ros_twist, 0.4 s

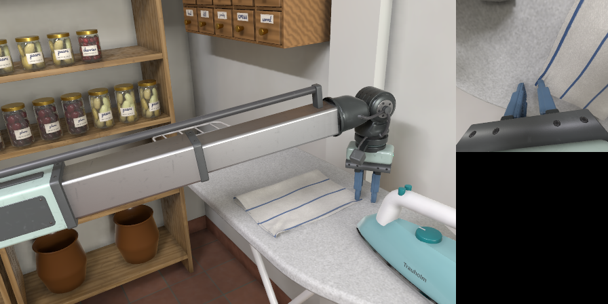R 1009 -216 894, 0 0 -100, -58 81 0, 24. Camera 351 -771 1371, 44 81 -40, 87 -50 -6

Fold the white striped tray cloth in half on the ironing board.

twist: {linear: {x: -0.091, y: -0.015, z: 0.111}, angular: {x: 0.00, y: 0.00, z: 0.00}}
gripper: {position: 0.024}
